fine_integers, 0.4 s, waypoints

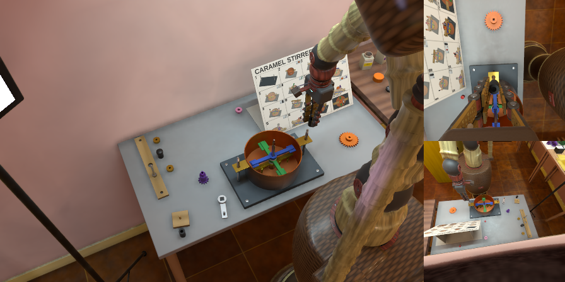R 399 -172 1026, 0 0 -100, -98 22 0, 19. Camera -149 565 2067, 52 -31 -79, -59 -81 -7
39869,-17182,102645,19619,-24498,-52,1874

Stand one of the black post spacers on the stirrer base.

40107,-16430,100885,19621,-24504,-56,1375
